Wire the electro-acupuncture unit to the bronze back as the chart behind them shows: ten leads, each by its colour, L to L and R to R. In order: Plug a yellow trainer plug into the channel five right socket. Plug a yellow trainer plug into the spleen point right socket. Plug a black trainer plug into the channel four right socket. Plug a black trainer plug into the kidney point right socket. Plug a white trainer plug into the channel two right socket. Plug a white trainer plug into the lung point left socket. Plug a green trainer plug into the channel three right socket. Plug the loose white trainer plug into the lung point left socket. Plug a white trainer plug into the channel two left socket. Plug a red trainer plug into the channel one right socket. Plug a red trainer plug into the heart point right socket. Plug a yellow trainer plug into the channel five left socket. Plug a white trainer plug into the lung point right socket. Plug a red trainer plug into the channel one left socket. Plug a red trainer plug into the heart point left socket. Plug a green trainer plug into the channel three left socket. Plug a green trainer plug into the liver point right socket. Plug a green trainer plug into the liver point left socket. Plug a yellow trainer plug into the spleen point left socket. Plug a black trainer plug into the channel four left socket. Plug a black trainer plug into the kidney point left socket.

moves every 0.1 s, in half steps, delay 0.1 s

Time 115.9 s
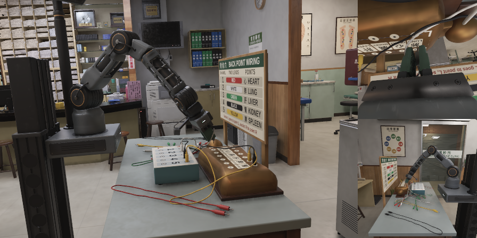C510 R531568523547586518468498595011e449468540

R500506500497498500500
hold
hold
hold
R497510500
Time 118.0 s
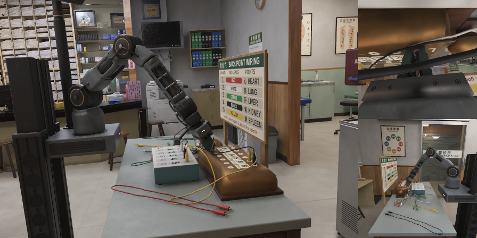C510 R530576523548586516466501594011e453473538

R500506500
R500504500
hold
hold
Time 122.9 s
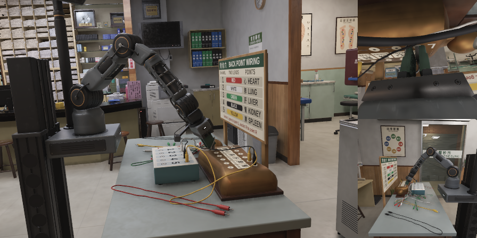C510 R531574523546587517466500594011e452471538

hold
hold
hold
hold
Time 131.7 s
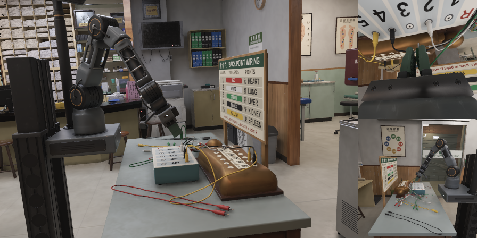C510 R499561517547588507488499599010e428452543

R507536492500500503500
R500518500
R498506501501500502500
hold
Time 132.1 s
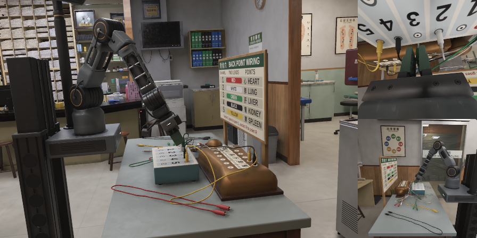C510 R500568515546589505488500599010e434456539

hold
hold
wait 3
R503504500494500499500
R502510499489500499500
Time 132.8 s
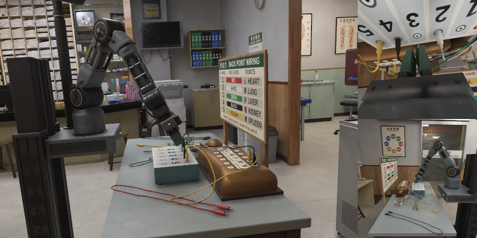C510 R500568515545589506488500599010e434456539

R498518501492500499500
R498522504
R500522503497500500500
R500518500
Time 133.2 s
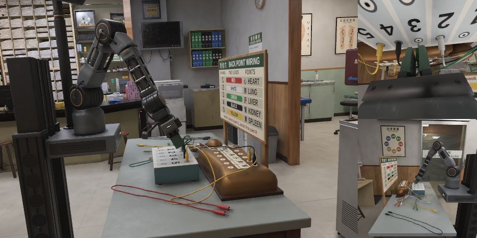C510 R500572515546589501488505599010e436457539

R499512498
R499506498
hold
hold
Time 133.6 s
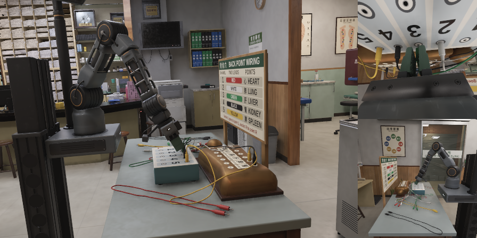C510 R500574516547589500488506599010e437458538

R500512500
R500522500
R500526500
R500532500
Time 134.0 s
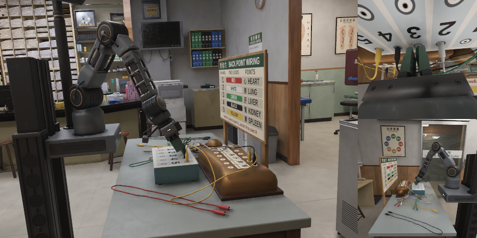C510 R500575516547588500488506599010e438459538

hold
hold
R502506499
R502496499
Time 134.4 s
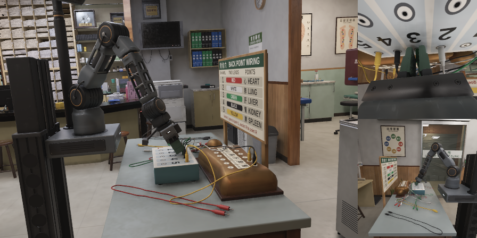C510 R500576516548588500488506599011e439460537

R502494499
hold
hold
R502498499
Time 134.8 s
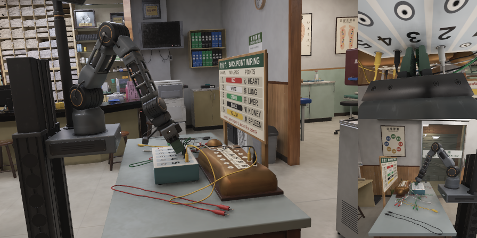C510 R500576516546589500488506599011e439460538

R502500499500500500513
hold
hold
hold
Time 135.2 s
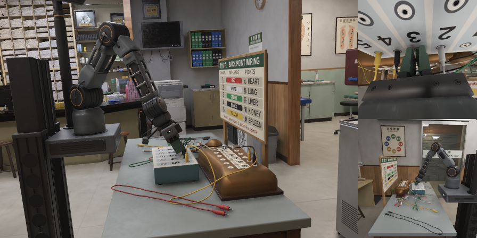C510 R500576516545589500488506599011e439460538

hold
hold
R499498498
R494482499
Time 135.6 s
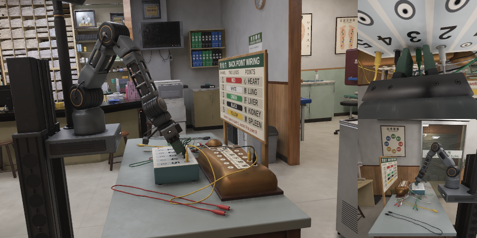C510 R500576515546589500488506599024e439460538

R486464501502500499513
R478444502502502499500
R479432499506506498500
R491432502521522494500
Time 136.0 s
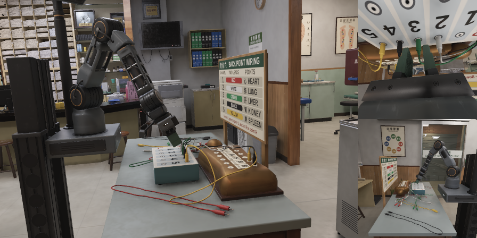C510 R496567516546589501489505599024e433455540

R505438506537536491500
R522448508546542494500
R533456510552542497500
R543464512555540502500
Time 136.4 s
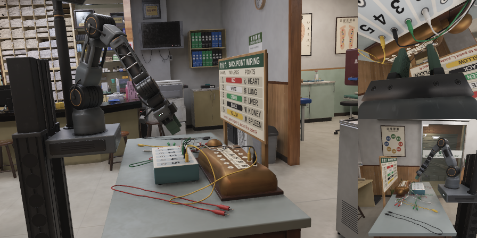C510 R498554517552584512515477596037e425450543

R548470513558538505500
R551476513557536511500
R553480512558534515500
R554486513556532519500
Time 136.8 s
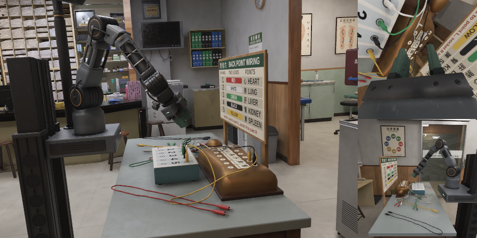C510 R509548520553578533541442570037e428453540

R555490515555530525500
R557494514555526531500
R557500514555524533500
R557506514551524539500
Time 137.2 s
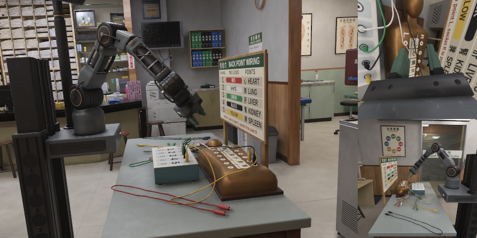C510 R521546523547570553566432532037e438461535

R557512514549522543500
R557520514544518546500
R556530512540516550500
R551544510537516553500
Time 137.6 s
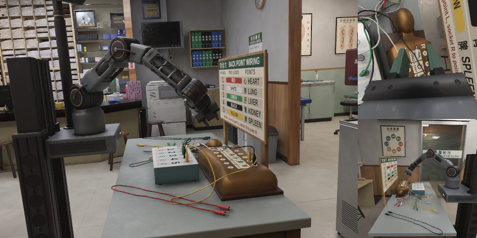C510 R533549526533562571588453500037e451476529

R549556510532514554500
R536562507523510548500
R521562504514508537500
R510548503507506522500
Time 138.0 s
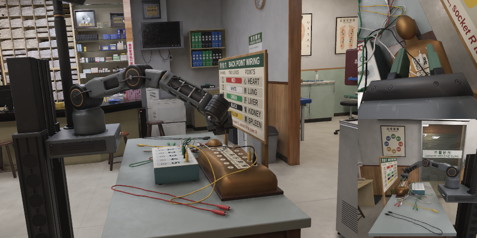C510 R542561528517556581599491486037e463502525

R504530502504504512500
R500514500
R500504500
hold
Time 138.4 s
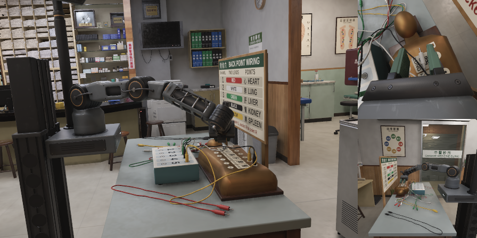C510 R542567528514555583599500483037e465514525

hold
R505504509503504500489
R508508519507508499500
R509512524506510498500
R508514519506508498500
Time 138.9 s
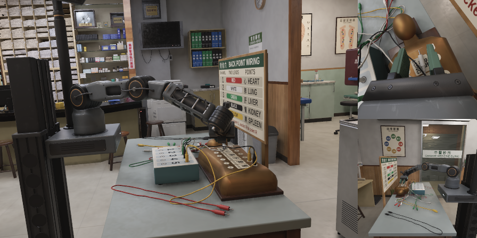C510 R543568530517552583598500480037e465513526

R506518511
R502522503
R501522502
R498520501
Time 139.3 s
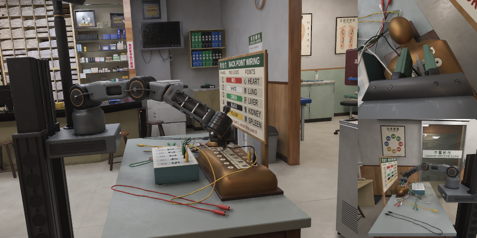C510 R545572533520550584597500477026e465514526

R500512500
hold
hold
R500500500500502500475
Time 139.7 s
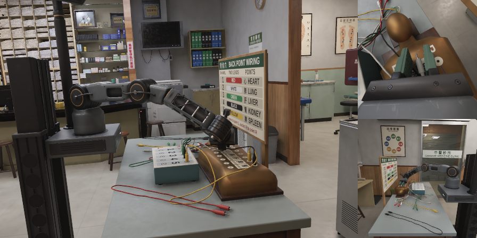C510 R545575533520550584597500477026e466517526

hold
R500500500500500500500
hold
hold
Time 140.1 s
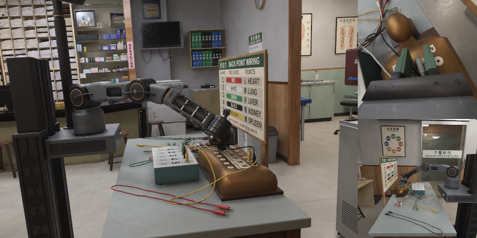C510 R545575533521550584597500476026e466516526

hold
hold
hold
hold
